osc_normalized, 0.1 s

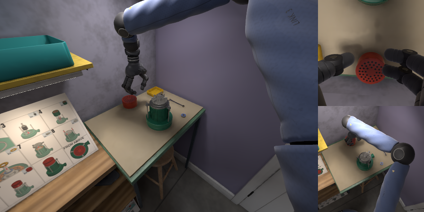R 818 20 158, 1 0 -100, -63 77 0, 48, tips 0 -40 166, 15 30 161, -15 30 160. Base. Head -8 36. Camera 143 -16 533, 79 -12 -60, -15 -99 0

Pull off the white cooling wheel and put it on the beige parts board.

[-0.060, -0.051, 0.033, 0.000, 0.000, 0.000, 0.54, 0.000, 0.008, 0.001, 0.000, 0.000, 0.000, 0.000, 0.000, 0.000, 0.000, 0.000, 0.000, 0.000, 0.000]
